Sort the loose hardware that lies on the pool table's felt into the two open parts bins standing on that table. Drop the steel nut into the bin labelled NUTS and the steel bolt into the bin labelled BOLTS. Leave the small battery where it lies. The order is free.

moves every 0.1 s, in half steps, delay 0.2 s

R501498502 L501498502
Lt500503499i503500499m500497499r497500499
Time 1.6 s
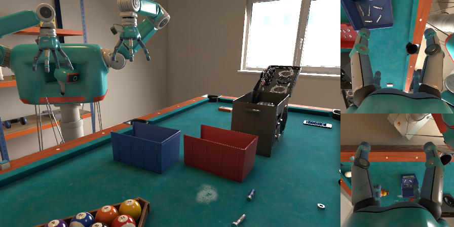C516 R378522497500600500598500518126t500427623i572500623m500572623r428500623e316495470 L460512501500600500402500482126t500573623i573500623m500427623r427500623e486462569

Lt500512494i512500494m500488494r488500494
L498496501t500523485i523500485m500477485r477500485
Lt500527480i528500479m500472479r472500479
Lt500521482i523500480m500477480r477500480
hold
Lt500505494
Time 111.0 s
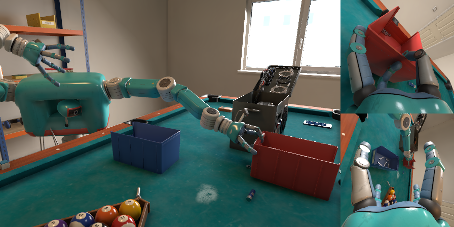C516 R407518462582545535551469420126t500427623i572500623m500572623r428500623e309539461 L584585442581527447521404483000t500509612i579500620m500502599r416500616e499549525

L498500501
L498500501501498502500
L499502503502498503500
L501504502502498503500
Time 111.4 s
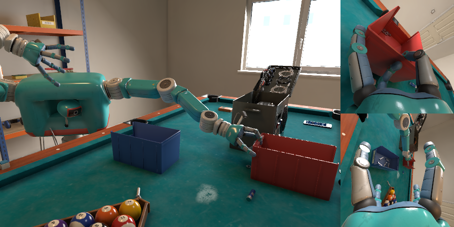C516 R407517462582545535551469420126t500427623i572500623m500572623r428500623e309538461 L584586442581526448521403484000t500508612i579500620m500503599r416500616e499550525

L501504502502498503500
hold
L501504502
hold
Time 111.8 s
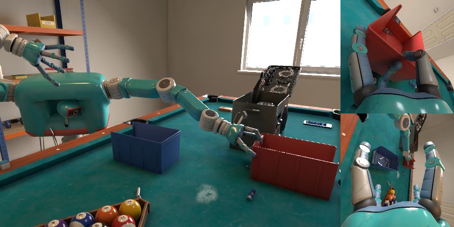C516 R407517462582545535551469420126t500427623i572500623m500572623r428500623e309539461 L584586442581529449524404483000t500508612i579500620m500503599r416500616e499550524

hold
L498504504500500500500
L496502508499502503500
L489502512501502504500
L484502516502502503500
L481502518503500505500t500490492m500499505r503500502
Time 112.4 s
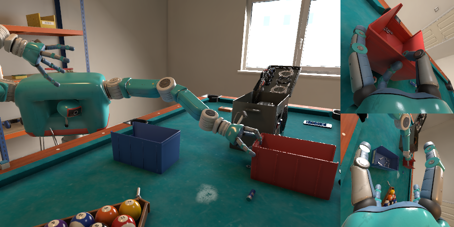C516 R407518462582545535551469420126t500427623i572500623m500572623r428500623e309539461 L583586443580530448525405483000t500508612i579500620m500503599r416500616e500548527

L477504516504500507500
L472504519507502510500
L467504522508502512500
L464504525509502513500
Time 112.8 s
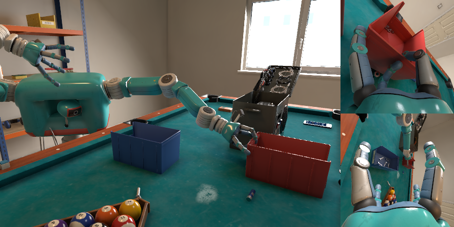C516 R407517462582545535551469420126t500427623i572500623m500572623r428500623e309539461 L579586446579535449529406480000t500508612i579500620m500504600r416500617e502543533

L460506527511502517500t500489492m500499505r504500502
L458506531512504518500
L456506532512508518500
L456508535515512519500
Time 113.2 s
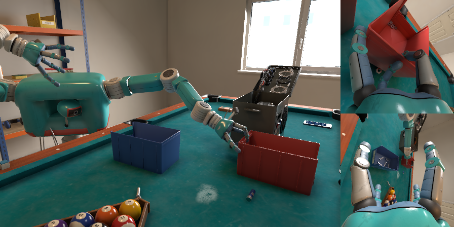C516 R407517462582545535551469420126t500427623i572500623m500572623r428500623e309539461 L570587452573548451539412473000t500509614i578500621m500504600r417500617e503538540

L456508535515516519500t500488490r503500502
L457508536511516512500
L458508538507516507500
L461508539503516505500
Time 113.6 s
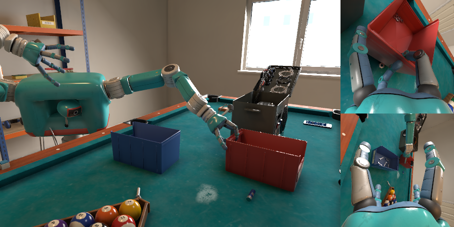C516 R407517462582545535551469420126t500427623i572500623m500572623r428500623e309539461 L562587457563559449545419462000t500509614i578500621m500505600r418500618e504534550

L464508536501514502500t500487489r504500502
L469508533501512502500
L473506531501512502500
L477506527503510501500
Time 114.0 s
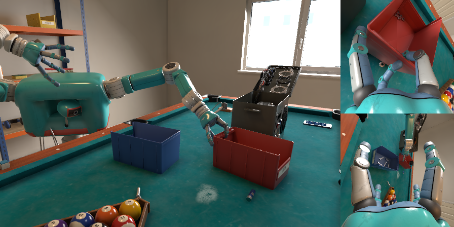C516 R407517462582545535551469420126t500427623i572500623m500572623r428500623e309539461 L554587465556561443542420456000t500509614i578500621m500505599r418500618e505533561

L482506524503508501500
L487508516m500497507
L492508513501504502500
L494506509
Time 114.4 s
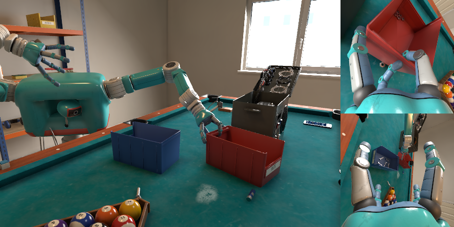C516 R407517462582545535551469420126t500427623i572500623m500572623r428500623e309539461 L551587468553561440539421454000t500509614i578500621m500505599r419500618e504532566

hold
hold
hold
L493504512502504503500
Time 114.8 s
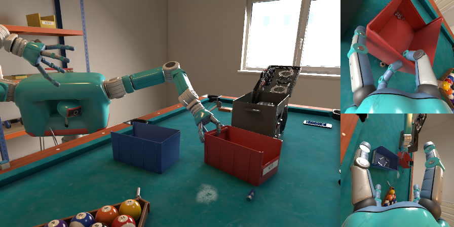C516 R407517462582545535551469420126t500427623i572500623m500572623r428500623e309539461 L550587469552561440539421453000t500510615i578500621m500505600r419500619e504532567

L488502518502508503500
L484502523501510502500t500486488m500496507r503500502
L482502527501510502500
L478502532501512502500
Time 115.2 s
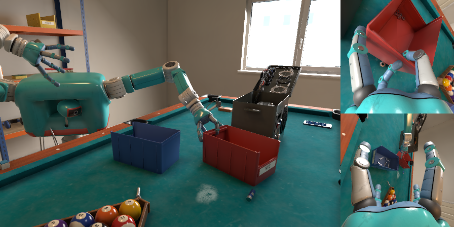C516 R407517462582545535551469420126t500427623i572500623m500572623r428500623e309539461 L548587471548562438537421451000t500510615i578500621m500505600r419500619e504532571

L477502537501512502500t500486487r504500502e493508543
L475504541501514502500
L473504545501514502500
L472504548501512502500
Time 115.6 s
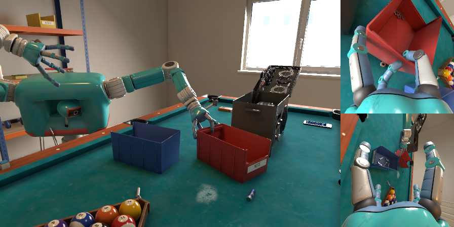C516 R407517462582545535551469420126t500427623i572500623m500572623r428500623e309539461 L544587478542562434533421448000t500509615i578500621m500505600r420500619e502533580

L473504550501508502500
L473504550501506502500
L473504550501506502500
L477504547
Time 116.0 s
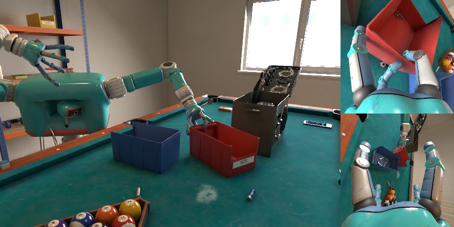C516 R407517462582545535551469420126t500427623i572500623m500572623r428500623e309539461 L538587487538562431529421446000t500509615i578500621m500505600r420500619e498533591

L479504543500504500500
L479504541500504500500
L483504538501504502500e481502532
L485502532e484502526
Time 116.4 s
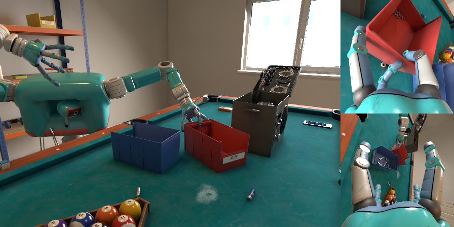C516 R407517462582545535551469420126t500427623i572500623m500572623r428500623e309539461 L533587496536561430527421445000t500509615i578500621m500505600r420500619e494533600

L488504525e486502519
L491504518m500496508r504500502e490500514
L495504513e494500509
L499504506501502502500e501498497
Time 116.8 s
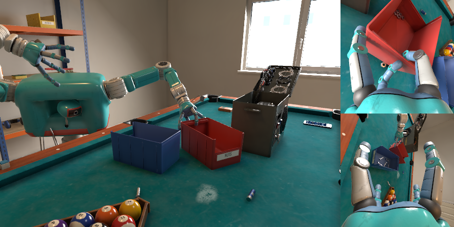C516 R407517462582545535551469420126t500427623i572500623m500572623r428500623e309539461 L531587501535562429527421445000t500509615i578500621m500505600r420500619e491534604

L504504495501504502500e506498491
L507502486e510496483
L510504476e516500474
L514504467e521500467
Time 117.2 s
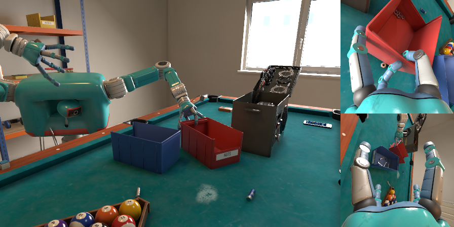C516 R407517462582545535551469420126t500427623i572500623m500572623r428500623e309539461 L532587499534562429526421444000t500509615i578500621m500505600r420500619e492533603

L516504460e526502456
L519504453
L521504452t500486486i497500501m500495509
L519504453
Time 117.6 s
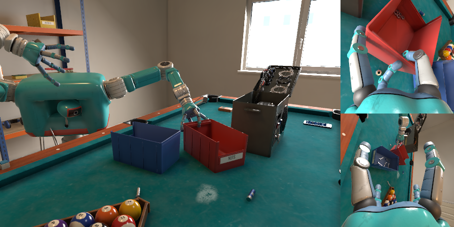C516 R407517462582545535551469420126t500427623i572500623m500572623r428500623e309538461 L535587492534562429526421444000t500509614i578500621m500505600r420500619e496533596

L518504456
L517504462
L515504468
L509502477
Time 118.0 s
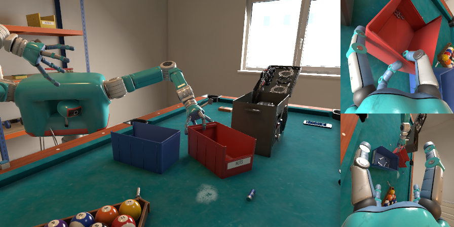C516 R407517462582545535551469420126t500427623i572500623m500572623r428500623e309539461 L539587483533562429526421444000t500509614i578500621m500505600r420500619e500533586

L506504484
L505504489
L503504493
hold
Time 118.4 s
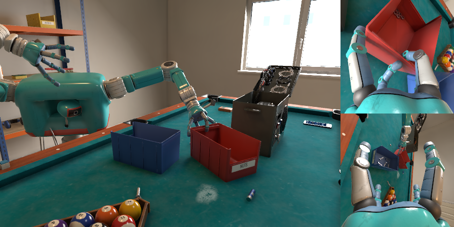C516 R407517462582545535551469420126t500427623i572500623m500572623r428500623e309539461 L541587479533562429526421444000t500509614i578500621m500505600r420500619e501532582

Lm500494510
hold
hold
L501496502499500498500
hold
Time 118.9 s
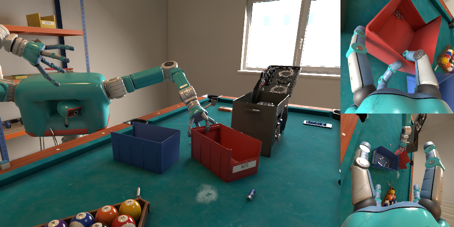C516 R407517462582545535551469420126t500427623i572500623m500572623r428500623e309539461 L541587479534562429526421444000t500509614i578500621m500504600r420500619e501532582

hold
L498498501
L499496503499500498500
hold
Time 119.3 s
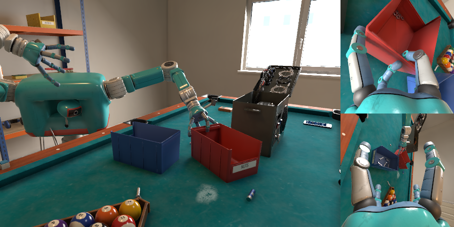C516 R407517462582545535551469420126t500427623i572500623m500572623r428500623e309539461 L541587479534561428525421445000t500509614i578500621m500504600r420500619e501532582

hold
hold
hold
L500498500501500502500t500492493i499500501m500498505r502500501
Lt500501500i500500501m500501500r500500501
